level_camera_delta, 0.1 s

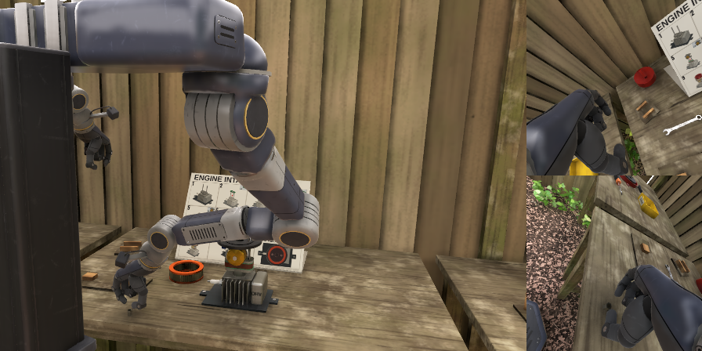R -309 512 935, 0 100 -1, -83 0 55, 13, tips 18 27 106, 18 67 107, 6 43 74, -10 40 66, -21 39 60. L -478 221 1212, 0 100 0, -10 0 -100, 33, tips 15 -14 109, 15 -80 110, 6 -43 74, -10 -41 66, -22 -40 59. Base. Camera 533, 1 18 98, 100 -3 0

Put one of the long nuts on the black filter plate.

R501516500500500500499t500500500i500500500m500500499r500500499l500500499 L500500500500500500501t500500500i500500500m500500500r500500500l500500500 B500500500
